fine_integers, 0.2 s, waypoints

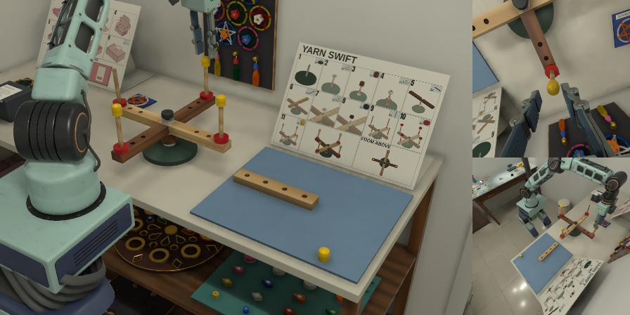R 685 101 1033, 9 -2 -100, 19 98 0, 39. Base. Camera -554 -721 1610, 73 43 -54, 50 -86 0
68452,10109,103290,2946,30305,-219,3863,0,0,0

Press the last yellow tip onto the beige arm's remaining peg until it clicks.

66004,6367,104290,2959,30262,-194,3863,-50,31,-1
